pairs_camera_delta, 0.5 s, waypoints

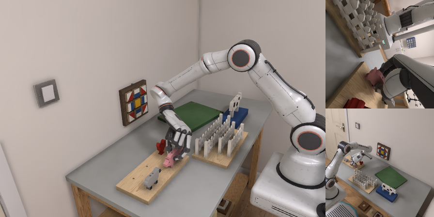R 47 204 1068, -26 96 -7, 84 19 -51, 12, tips 21 51 175, 34 84 177, 9 84 177, -14 57 89, -30 57 80. Base. Camera 1453, -4 -91 -41

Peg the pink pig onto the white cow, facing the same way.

position x=-1 y=-21 z=-9 grip=-12 thumb thumb_x=+4 thumb_y=+35 thumb_z=-15 index index_x=-3 index_y=-18 index_z=-7 middle middle_x=-1 middle_y=-17 middle_z=-8 ring ring_x=+0 ring_y=+2 ring_z=-7 little little_x=+0 little_y=+2 little_z=-6 | base forward=+0 left=+0 turn_left=+0.0
